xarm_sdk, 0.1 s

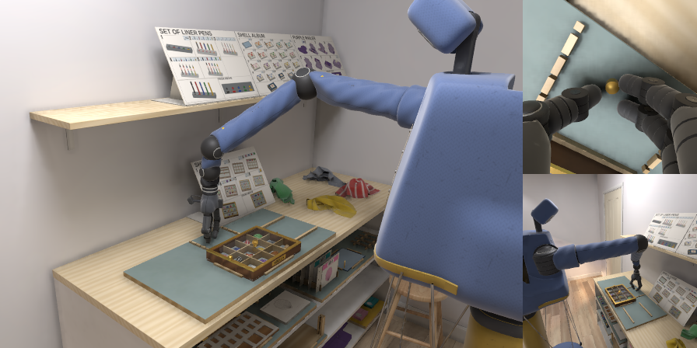R 862 -65 40, 1 0 -100, 40 -92 0, 17, tips 0 -21 177, 15 19 178, -15 19 178. Base. Camera -80 1105 772, 50 -81 -30, -85 -53 3
arm.set_servo_cartesian([862.0, -65.4, 40.4, -179.9, -0.4, 23.6])
arm.set_gripper_position(95)
arm.move_thumb(0.0, -20.5, 176.5)
arm.move_index(15.2, 18.8, 177.9)
arm.move_middle(-15.2, 19.3, 177.6)
base.move(0.0, 0.0, 0.0)

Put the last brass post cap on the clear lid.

arm.set_servo_cartesian([862.0, -65.3, 40.4, -179.9, -0.4, 23.6])
arm.set_gripper_position(67)
arm.move_thumb(0.0, -15.8, 176.5)
arm.move_index(15.2, 13.7, 177.9)
arm.move_middle(-15.2, 15.3, 177.6)
